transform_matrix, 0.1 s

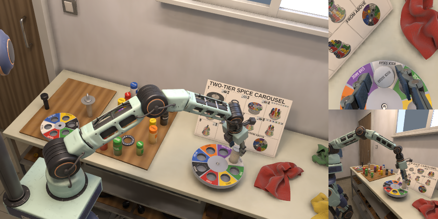R 518 -565 150, 29 -20 -94, -56 -83 0, 53. Base. Camera -556 -506 1302, 70 19 -68, 32 -94 6
matrix: 0.775 -0.564 0.286 0.518 -0.529 -0.826 -0.196 -0.565 0.346 0.001 -0.938 0.150; gripper: 0.053
base: 0.000 0.000 0.000

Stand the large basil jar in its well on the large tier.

matrix: 0.779 -0.557 0.287 0.513 -0.522 -0.831 -0.194 -0.546 0.347 0.001 -0.938 0.183; gripper: 0.060
